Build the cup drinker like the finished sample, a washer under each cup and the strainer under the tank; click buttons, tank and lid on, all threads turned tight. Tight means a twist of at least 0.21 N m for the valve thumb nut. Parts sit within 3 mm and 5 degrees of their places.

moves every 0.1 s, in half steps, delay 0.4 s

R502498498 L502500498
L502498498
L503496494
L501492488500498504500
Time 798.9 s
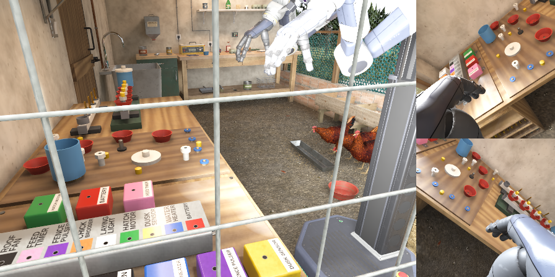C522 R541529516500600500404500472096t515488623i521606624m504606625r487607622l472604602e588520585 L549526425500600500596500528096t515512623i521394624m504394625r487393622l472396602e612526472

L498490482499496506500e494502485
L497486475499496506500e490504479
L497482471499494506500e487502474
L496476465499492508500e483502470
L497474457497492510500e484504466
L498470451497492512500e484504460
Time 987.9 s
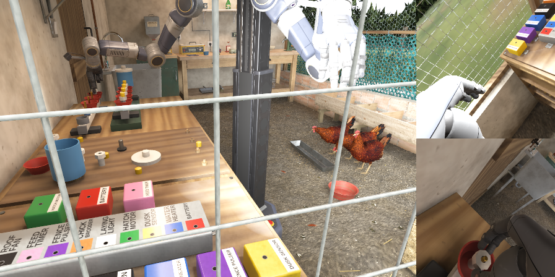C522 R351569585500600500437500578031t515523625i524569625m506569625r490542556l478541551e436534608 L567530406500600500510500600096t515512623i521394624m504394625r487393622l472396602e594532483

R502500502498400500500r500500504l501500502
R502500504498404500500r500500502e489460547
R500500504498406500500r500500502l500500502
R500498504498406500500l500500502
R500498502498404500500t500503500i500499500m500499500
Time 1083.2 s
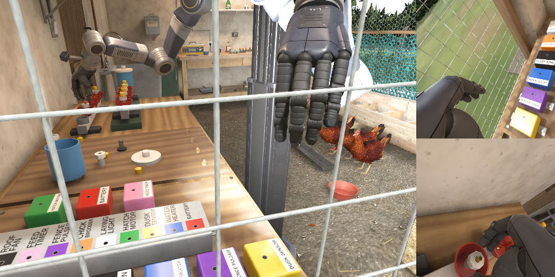C522 R373560512500600501416500555038t513520624i525573625m506573625r490541561l478539555e444533553 L527530335500600500536500593096t515512623i521394624m504394625r487393622l472396602e574532401

R561510388498466500500r500499501l501500501e487500454
R561516390498466498500r500499501e487500452
R561520390500466498500e488498448
R561520392500466500500e488496444
R559522392498466500500e490494445
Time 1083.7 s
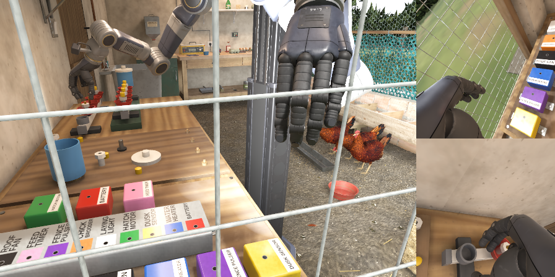C522 R388556482500600501404499527037t515520624i524573625m506573625r490541565l478539559e440533543 L527530334500600500536500593096t515512623i521394624m504394625r487393622l472396602e574532401

R559528392498466500500e491492441
R559532392498466500500e495490439
R558534396498466500500e499490437
R551534409498470500500e500490444
R543536424498474500500
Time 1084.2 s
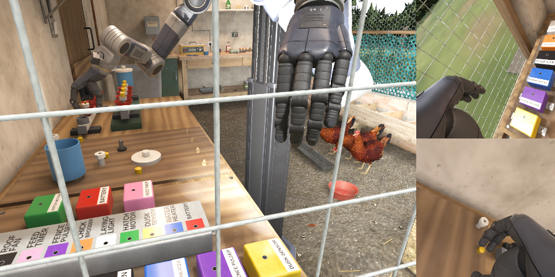C522 R406563448500600501400500491037t515520624i524573625m506573625r490540566l479539559e437532527 L527530334500600500536500593096t515512623i521394624m504394625r487393622l472396602e574532401

R530532447498480500500
R518526470498488500500
R507514489498494500500
R502504500
hold
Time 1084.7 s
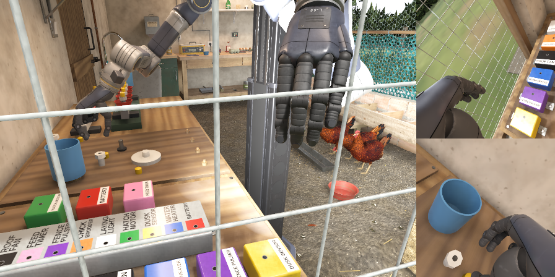C522 R418573426500600501406501466037t515520624i524573625m506573625r490540566l479539559e437530513 L527530334500600500536500593096t515512623i521394624m504394625r487393622l472396602e574532401

hold
hold
hold
R500500502
hold
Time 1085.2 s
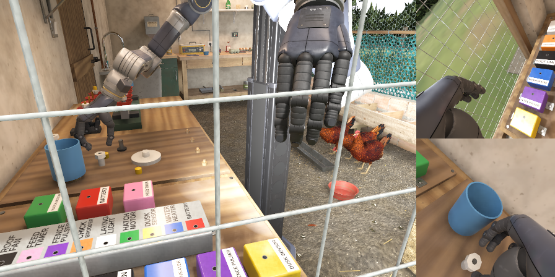C522 R419575423500600500407500463037t515520624i524573625m506573625r490540566l479539559e438530512 L527530334500600500536500593096t515512623i521394624m504394625r487393622l472396602e574532401

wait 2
R500512504
R498526504
R500532504
R502528502t500504500i500497500m500496500
R502518502t500510500i500490500m500495500
R500506502t500506500i500496500
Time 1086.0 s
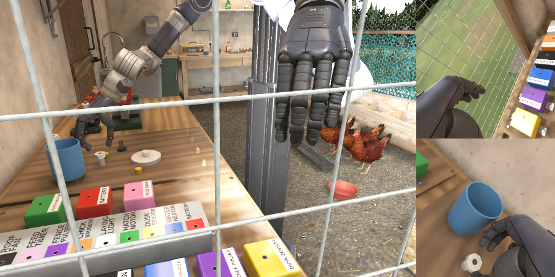C522 R419578423500600500407500463037t515520624i524573625m506573625r490540566l479539559e439531512 L527530334500600500536500593096t515512623i521394624m504394625r487393622l472396602e574532401

Rt500504500i500495500m500495500
Rt500498500i500501500m500495500
Rt500501500i500499500m501500500
Rt501508498i499497499m500499499r500500499l500500499
R500496504m500500499r500500497l500500497
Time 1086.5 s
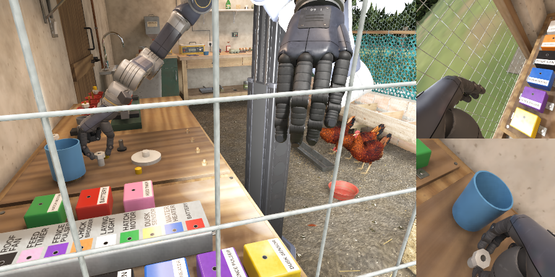C522 R419583423500600500407500463026t515527624i524567625m506568625r490540566l479539559e440532512 L527530334500600500536500593096t515512623i521394624m504394625r487393622l472396602e574532401

R496478514500498502500t501505499i500498499e489494511
R491458529500494502500t501506499i500496499m500497499r500500497l501500497
R475450558500488500500t501507499i499495499m500496499r500500497
R464450588500484498500t500508498i499495499l501501498
R453452611500482500500i499495499m500496499r500500497l500501498e499506611
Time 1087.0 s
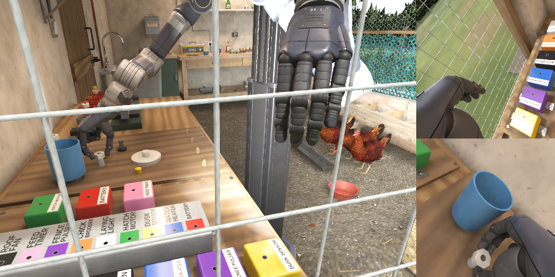C522 R418581424500600500407500462024t515528624i524567625m506567625r490540563l479539557e439531513 L527530334500600500536500593096t515512623i521394624m504394625r487393622l472396602e574532401

R450456623500482500500t501510498i499494499l500500498e506500620
R445460627500482500500t501511497m500495498r500501497l500500498e519496617
R445464627500480498500t502512497l500501498e525490612
R445468627500480500500i499493498e528482606
R445470629502482500500r499501499e531474600
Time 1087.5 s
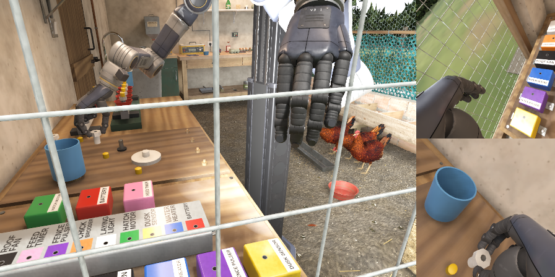C522 R408568448499600500414500449023t515528624i524566625m506566625r490540559l479540554e438533539 L527530334500600500536500593096t515512623i521394624m504394625r487393622l472396602e574532401

R445472631502482500500t501511497l500501499e532468590
R445474629500480500500e531464582
R445476629500480500500r500501499
R445476629500480500500
R445480629500480498500
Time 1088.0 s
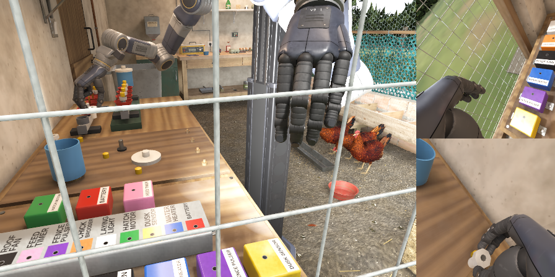C522 R395560478500600500423500436023t515528624i524566625m506566625r490542557l479541552e447528567 L527530334500600500536500593096t515512623i521394624m504394625r487393622l472396602e574532401

R445482629502480498500
R445484627502480500500e501464528
R447486627500480500500e492464521
R447488629500480500500e481464512
R445494625502480502500e470464503
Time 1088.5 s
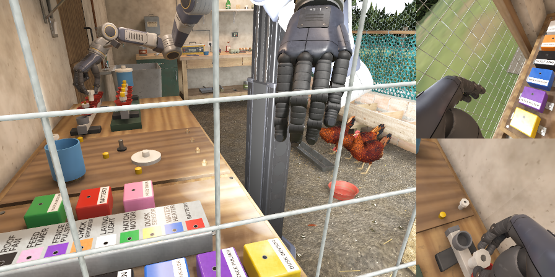C522 R379554514500600500437500423023t515528624i523566625m506566625r490542556l478542551e453518582 L527530334500600500536500593096t515512623i521394624m504394625r487393622l472396602e574532401

R450502615502482502500e458462495
R456510602500484500500e455464487
R469518573500488500500
R483524544502492500500
R495516522
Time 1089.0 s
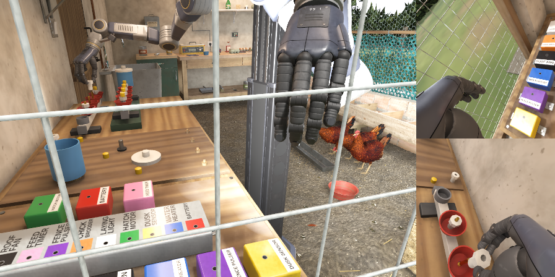C522 R363552551500600500453500412023t515528624i523566625m506566625r490542556l478542551e447508585 L527530335500600500536500593096t515512623i521394624m504394625r487393622l472396602e574532401

hold
hold
hold
hold
hold
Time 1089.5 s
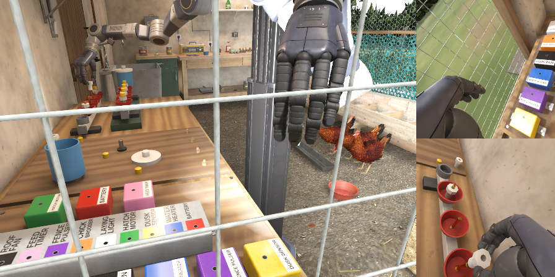C522 R358556562500600500459500409023t515528624i523566625m506566625r490542556l478542551e441505582 L527530335500600500536500593096t515512623i521394624m504394625r487393622l472396602e574532401

hold
R502500498
hold
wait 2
R502502500
R504506502
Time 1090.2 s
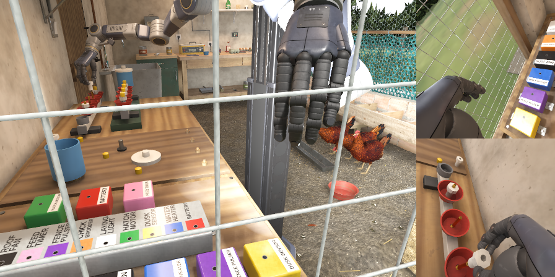C522 R358556562500600500459500409023t515528624i523566625m506566625r490542556l478542551e441505582 L527530335500600500536500593096t515512623i521394624m504394625r487393622l472396602e574532401

R504506502
R504504502
R504502500
hold
hold
hold
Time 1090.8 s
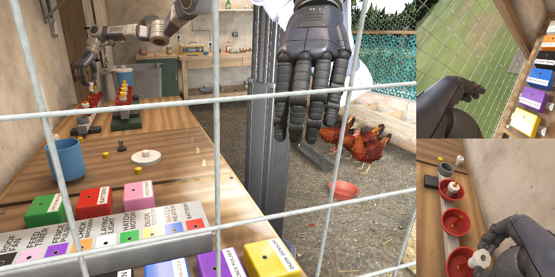C522 R358557562500600500459500409023t515528624i523566625m506566625r490542556l478542551e442506582 L527530335500600500536500593096t515512623i521394624m504394625r487393622l472396602e574532401

hold
R502504500
R502510500
R502516498
R502520500
R502528500
R502534500
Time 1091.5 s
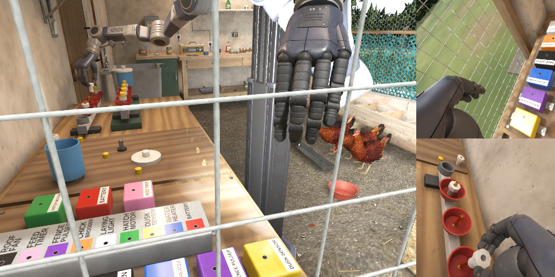C522 R358559562500600500459500409023t515528624i523566625m506566625r490542556l478542551e442506582 L527530335500600500536500593096t515512623i521394624m504394625r487393622l472396602e574532401

R502536500
R502530500
R502516502
hold
R502502500
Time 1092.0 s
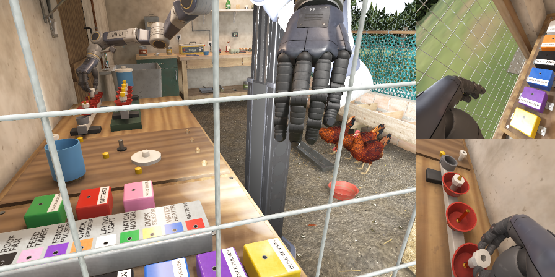C522 R358567562500600500459500409023t515528624i523566625m506566625r490542556l478542551e441509579 L527530335500600500536500593096t515512623i521394624m504394625r487393622l472396602e574532401

hold
R502502500500506500500
R502502500500538500500t502512497i500495499m499496499e540518523
R502502502500574500500
R502502500500590500500
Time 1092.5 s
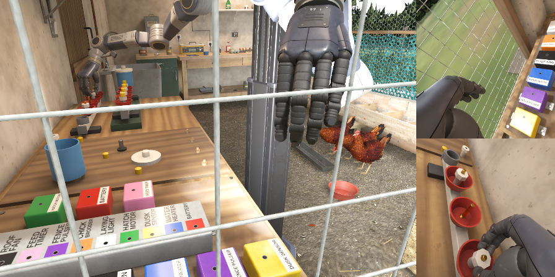C522 R358569562500600500459500409023t515528624i524565625m506566624r490542556l478542551e441510578 L527530334500600500536500593096t515512623i521394624m504394625r487393622l472396602e574532401

R502502498500592500500e566550506
R500502496500592502500e549570473
R498502498500592502500e533570456
R498500500500592502500
R500500500500596502500
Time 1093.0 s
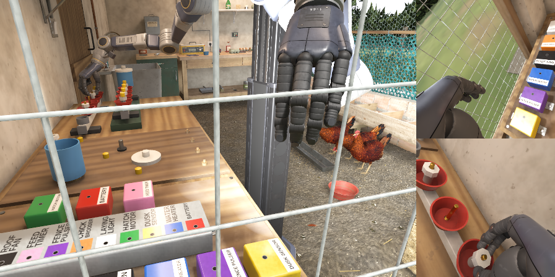C522 R358569563501600501418501443022t514528624i525566625m505566625r490542556l478542551e456519584 L527530335500600500536500593096t515512623i521394624m504394625r487393622l472396602e574532401

R500500500500600502500
R498500500500602500500
R498500500500606500500e439494455
R500500500500610500500t504512497m500497499
R500500502502612500500
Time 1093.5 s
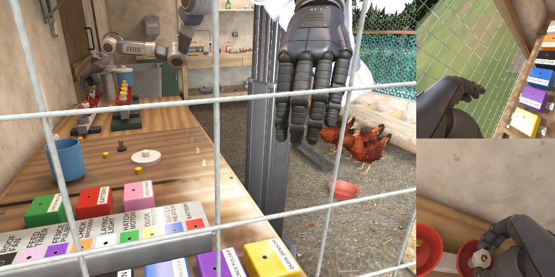C522 R358569562500600500403500526022t514528624i524565625m505565625r490542556l478542551e458532572 L527530334500600500536500593096t515512623i521394624m504394625r487393622l472396602e574532401

R500500502502610500500e412458442
R500500502500608500500t504511497
R500500502500578500500t502505499i499498499m500499500
R500500500502534500500t500499500i500501500m500501500
R502500502500478500500t500498500i500501500m500501500
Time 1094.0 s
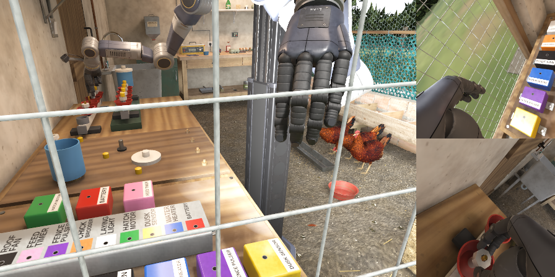C522 R358569562500600500470500595022t514528624i524565625m505566625r490542556l478542551e439526558 L527530334500600500536500593096t515512623i521394624m504394625r487393622l472396602e573532401

R502500504500428500500t500497500i500503500m500502500
R502498502500398500500t500496500i500504500m500504500e579546566
R502498500500386500500t500495500i500505500m500505500r500498502l500499501
R504498500500384500500t501496500m501503500r500498506l501498505e588530558
R502498500500386502500m501502500l500499504
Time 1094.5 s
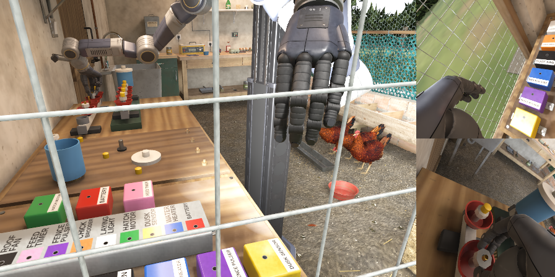C522 R358570562500600500488500599027t514526624i524567625m505568625r490542556l478542551e437525556 L527530334500600500536500593096t515512623i521394624m504394625r487393622l472396602e574532401

R500498500498390502500l500499503e561500547
R500500500498398500500i499501500r500500502l500500502
R502498504500404502500r500500502
R502498504500406502500r500500502l501500502
R502496504500408500500r500500502
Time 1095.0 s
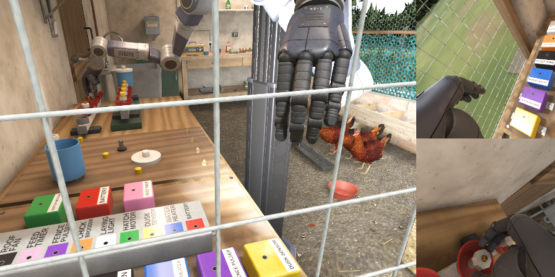C522 R358570562500600500412500547036t515521624i524572625m506572625r490540561l478540555e458532571 L527530335500600500536500593096t515512623i521394624m504394625r487393622l472396602e574532401

R500498504498408500500t500506500i500494500m500494500r500500503l501499503
R500498502498408500500t500501500i501500500m500500501r500500502
R500498500500408500500t501505500i500498500m500498500r500500499l500500501
R500496500500426502500t500503500i500495500m500495500r500500501
R502494498498454502500i500495500m500495500r500500501
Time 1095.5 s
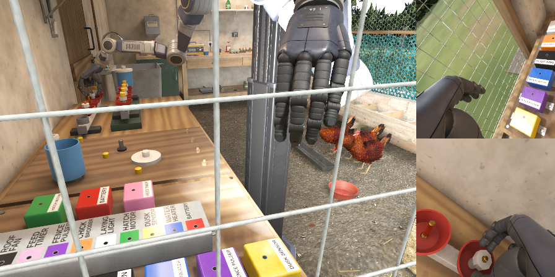C522 R358570562501600501412501452035t515522624i523572625m506571625r490540565l479539558e456524579 L527530335500600500536500593096t515512623i521394624m504394625r487393622l472396602e574532401

R502496500498486500500t500498500i500495500m500495500r500500501
R502498502500514500500t500502500i500500499m500500499e513504510
R504500502502550500500t500507499i499498500m500498499r500500498l500500499
R504500500502580500500t500510498i499498499m500498499r500500497l501500497e568554508
R502498498500594502500t501506499r500500497
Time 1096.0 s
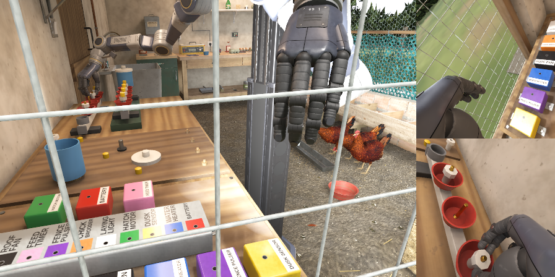C522 R358569562500600500450500413026t515525624i524566625m506566625r490540566l479539559e444515577 L526530335500600500536500593096t515512623i521394624m504394625r487393622l472396602e574532401

R500498500498594502500t502506499i500497499m500497499r500500497l501501497
R500498500498592500500t502508498i500496499m500496498r500500497
R500498498500592500500t502510498i499495499r500500497l500500498
R500498498500594500500r500500497l500500498
R500498500500598500500t503512498i499494499m500495499l500500498
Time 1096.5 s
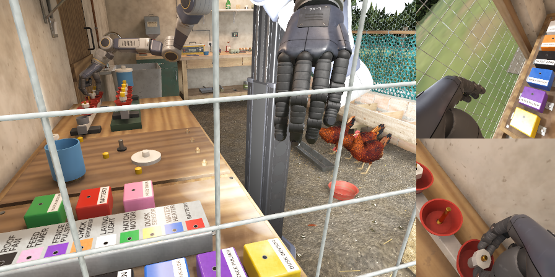C522 R358569562500600500406500466024t514527624i523566625m506565625r490540563l479539556e458526578 L527530335500600500536500593096t515512623i521394624m504394625r487393622l472396602e574532401

R500498500500606500500t503512497m500494499r500501497l500501498
R500498500500612500500l500501498
R500498500500616500500e419476448
R500498500500618498500r499501499l500501499
R500498500500618498500
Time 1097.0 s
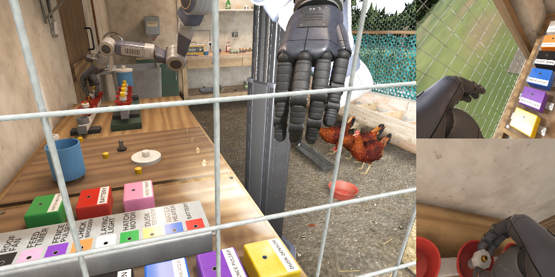C522 R358569562500600499411500545023t514527624i523565625m506565625r490540559l479540553e456533568 L527530335500600500536500593096t515512623i521394624m504394625r487393622l472396602e574532401

R500498498502604498500
R502498496502562498500t505513497r500501499
hold
hold
hold
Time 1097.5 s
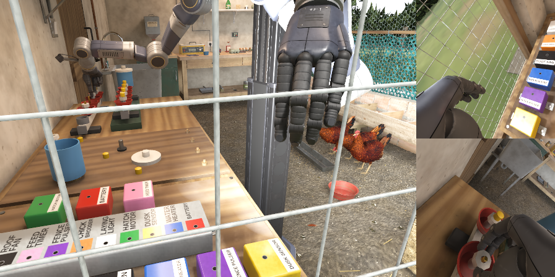C522 R358569563499600500505500600023t513526624i523564625m506564625r490542557l478542551e434524552 L527530334500600500536500593096t515512623i521394624m504394625r487393622l472396602e573532401

R500498500498502500500t502508498i499496499m500496498
R500498500498496500500t500502500i500499500m500499500
R500498500498456498500t500499500i500501500m500501500e530520534
R500498500500414498500t500498500i500502500m500502500
R504500500500392500500t500497500i500504500m500503500
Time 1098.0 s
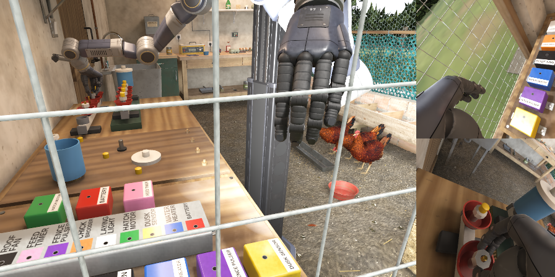C522 R358569562499600501515500599023t515527624i524565625m506564625r490542556l478542551e432522550 L527530335500600500536500593096t515512623i521394624m504394625r487393622l472396602e574532401

R506500501498384500500t500496500i500505500m500505500r500500501e592540559
R504500500500384500500t500495500i500505500m500506500r500498503l500500503
R502500500500386500500t500498500r500498506l500499504e569514548
R502502500500392500500i500502500r500499504l501498506
R502500502500400500500
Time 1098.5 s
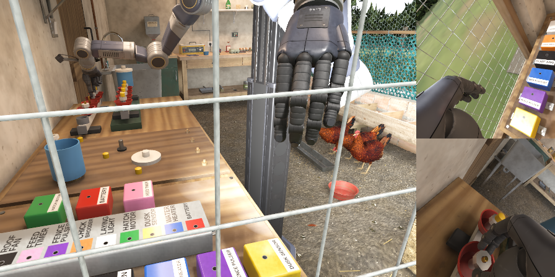C522 R358569562500600500443500582031t515523624i524569625m506569626r490542556l478542551e448532563 L527530334500600500536500593096t515512623i521394624m504394625r487393622l472396602e574532401

R502500502498404500500r500500502l500500502e513472542
R502500502498408500500l500500502
R502500504498410500500t500501500i500499500m500499500r500500504l500499502
R502500502498406500500t500505500i500495500m500495500
R502500502500404500500i500495500m500495500
